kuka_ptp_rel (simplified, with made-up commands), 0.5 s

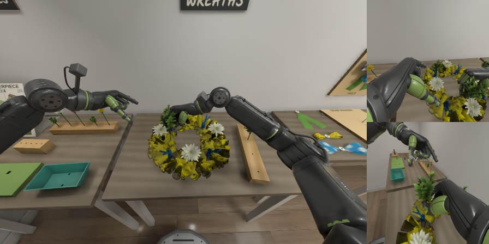R joints 69 27 -58 96 95 -63 16, 453 51 200, -37 43 -82, 61 78 14, 0, tips 22 41 123, 18 56 124, 7 43 74, -10 40 66, -22 39 59. L joints 66 68 -46 116 84 -58 66, 492 197 267, 6 -70 -71, -100 -9 1, 72, tips 15 12 123, 15 -105 124, 6 -43 75, -10 -40 66, -21 -39 59. Torso joints 408. Base. Camera 107 2 545, 75 0 -66, 0 -100 0

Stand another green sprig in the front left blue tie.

R: PTP_REL {A1 -5.37, A2 -3.81, A3 -1.59, A4 -6.02, A5 0.62, A6 1.14, A7 -11.25}
L: GRIP(71.9)
